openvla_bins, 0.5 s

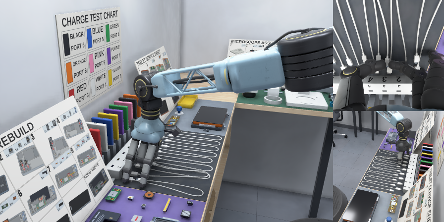R -60 177 1083, -5 92 39, -37 35 -86, 4, tips 0 -18 158, 30 108 169, 0 10 161, -30 105 171. Base. Camera 574, 1 -93 -36

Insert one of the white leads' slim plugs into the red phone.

128 120 124 128 128 128 0 128 128 128 128 120 132 128 128 128 128 125 130 128 128 128
